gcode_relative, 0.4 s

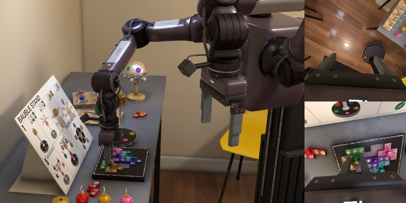R 474 -211 49, 0 -1 -100, -50 -87 1, 25. L 434 464 455, 0 0 -100, 0 -100 0, 110. Base. Camera 924 1308 899, -35 -86 -37, -93 36 2

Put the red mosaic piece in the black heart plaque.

T1 G91 G1 X57.0 Y65.8 Z17.0 A0.3 B-0.1 C-3.1 S25.5
T2 G91 G1 X0.1 Y0.2 Z-0.2
